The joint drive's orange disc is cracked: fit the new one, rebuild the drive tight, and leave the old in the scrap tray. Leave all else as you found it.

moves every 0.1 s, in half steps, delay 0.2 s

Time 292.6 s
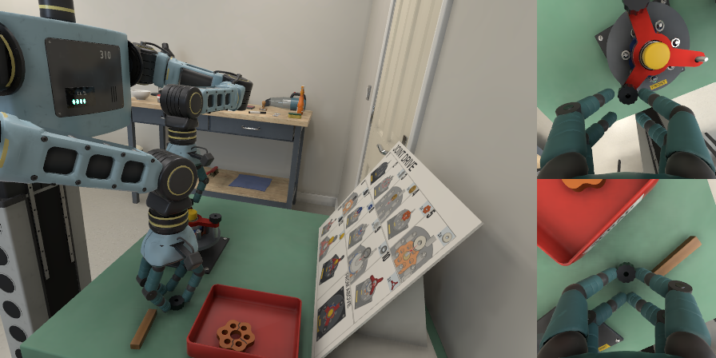C520 R469595361500600500425500433020t519482631i519518631m481507627r481493627e418511311 L460575417500600500449500414030t519523631i519477631m481478631r481521631e480519491

L504500476500336500500
L508500479500344500500t500495500i500504500
L508500488501386498500t500498499i500501500m500501500r500501500
L503500495501434498500t500495498i500505498m500505498r500496498
Lt500491496i500512496m500511495r500489496
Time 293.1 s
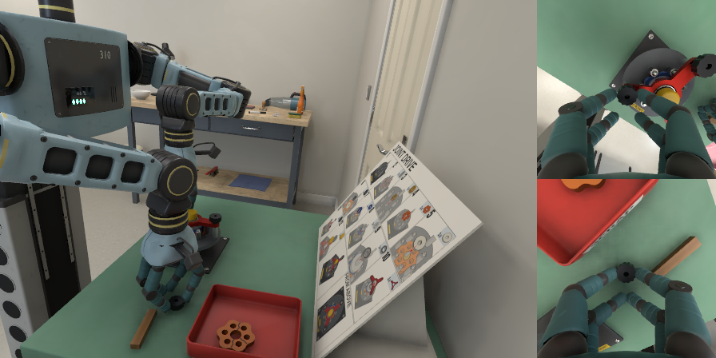C520 R469595360500600500425500433020t519482631i519518631m481507627r481493627e418511311 L460574412500600500554500416024t518520632i519480631m481482631r481519631e479524486

Lt500487495i500517494m500516493r500483494
L499498504
Lm500508497
L496498507500526500500r500496499
L492498512500574500500
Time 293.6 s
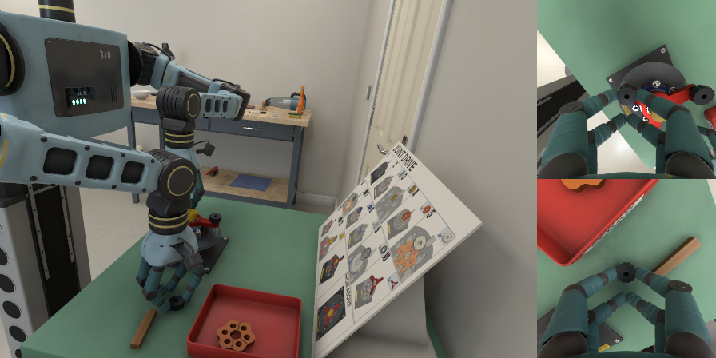C520 R470595360500600500425500433020t519482631i519518631m481507627r481493627e418511311 L461575411500600500576500435020t518518630i519482630m481494626r481507626e478526485

L488496520500620500500
L489496526500648500500
L492498529500660500500
L498498531500664500500
L504498530500664500500
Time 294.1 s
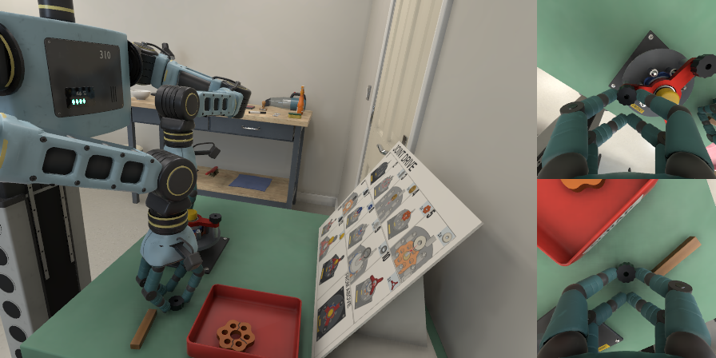C520 R469595360500600500425500433020t519482631i519518631m481507627r481493627e418511311 L460575412501600500535500406020t518518630i519482630m481495626r481507627e479523486

L509498527500664500500
L514498525500664500500
L519498522500664500500
L523498516500664500500
L524498511500664500500
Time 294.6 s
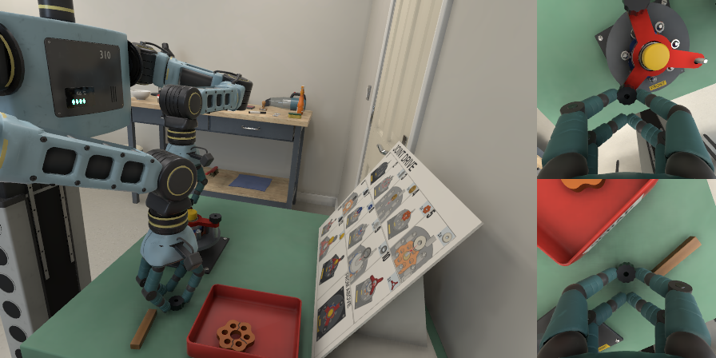C520 R469595360500600500425500433020t519482631i519518631m481507627r481493627e418511311 L460575417500600500432500426020t518518630i519482630m481495626r481507627e480518491

L526498505500664500500
L525496499500664500500
L522498494500664500500
L520498489500664500500
L512498493500612500500t500494498i500508497m500502499r500498499
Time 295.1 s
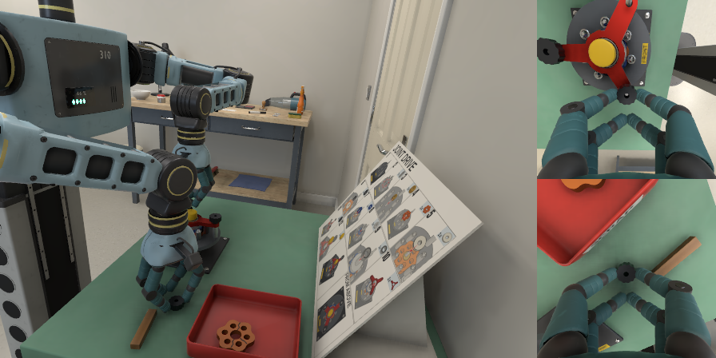C520 R469595360500600500425500433020t519482631i519518631m481507627r481493627e418511311 L465575419500600500404500528020t519518630i519482630m481495626r481507627e480514494

L501498502500518500500t500501500i500501500m500499500r500500499
L491498512500426500500t500503500i500498500m500498500r500502500
L481498516500368500500t500505500i500497500m500496500r500504500
L475498514500346500500t500503500
L473498509500338500500
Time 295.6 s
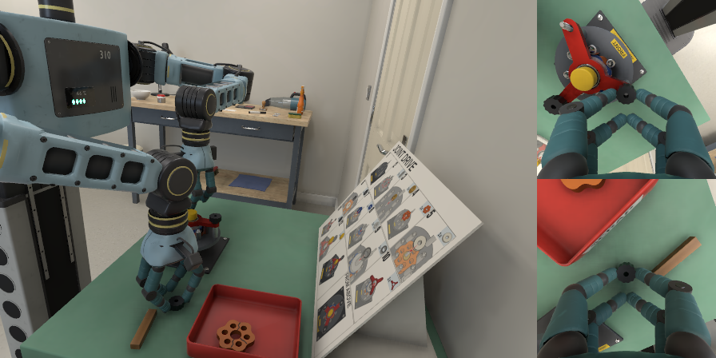C520 R469595360500600500425500433020t519482631i519518631m481507627r481493627e418511311 L467575417500600500432500573023t519519630i519480631m481493627r481508627e481513493

L472498503500336500500m500492502r500507502
L474500497500336500500m500490503r500509503e498514491
L475500491500336500500i500499500m500489503r500509503
L476500487501336498500t500501501m500492503r500507503
L480500482501336498500m500495502
